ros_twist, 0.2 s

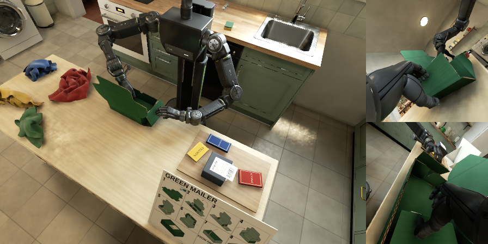R 471 -137 890, -1 -3 -100, 38 93 -3, 33, tips 16 7 92, 13 69 91, 5 37 62, -8 34 56, -18 33 50. L 491 90 881, 28 -76 -59, -21 55 -81, 52, tips 12 -7 105, 18 -72 105, 3 -71 106, -10 -71 102, -23 -74 92. Base. Camera 1068 487 1769, -54 -24 -81, -47 88 5

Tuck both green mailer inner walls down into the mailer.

right_twist: {linear: {x: 0.000, y: 0.000, z: 0.000}, angular: {x: 0.00, y: 0.00, z: 0.00}}
right_gripper: {position: 0.033}
right_thumb: {thumb_x: 0.000, thumb_y: 0.000, thumb_z: 0.000}
right_index: {index_x: 0.000, index_y: 0.000, index_z: 0.000}
right_middle: {middle_x: 0.000, middle_y: 0.000, middle_z: 0.000}
right_ring: {ring_x: 0.000, ring_y: 0.000, ring_z: 0.000}
right_little: {little_x: 0.000, little_y: 0.000, little_z: 0.000}
left_twist: {linear: {x: 0.007, y: -0.053, z: -0.007}, angular: {x: 0.00, y: 0.00, z: 0.00}}
left_gripper: {position: 0.052}
left_thumb: {thumb_x: 0.000, thumb_y: 0.000, thumb_z: 0.000}
left_index: {index_x: 0.000, index_y: 0.000, index_z: 0.000}
left_middle: {middle_x: 0.000, middle_y: 0.000, middle_z: 0.000}
left_ring: {ring_x: 0.000, ring_y: 0.000, ring_z: 0.000}
left_little: {little_x: 0.000, little_y: 0.000, little_z: 0.000}
cmd_vel: {linear: {x: 0.000, y: 0.000}, angular: {z: 0.00}}
